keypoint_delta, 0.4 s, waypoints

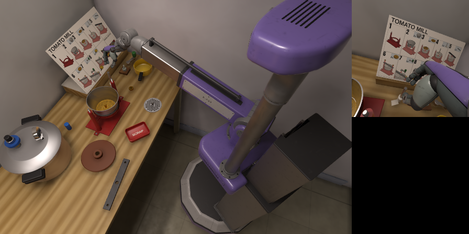R -346 856 895, -21 95 -25, -78 -1 62, 27, tips 15 26 122, 23 69 123, 7 68 122, -9 32 78, -18 32 70. Base. Camera 1069, 1 84 54, 100 -2 0

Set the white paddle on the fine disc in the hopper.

R521568564460486483477487488t500500500i500500500m500500500r500499499l500500501 B500500500
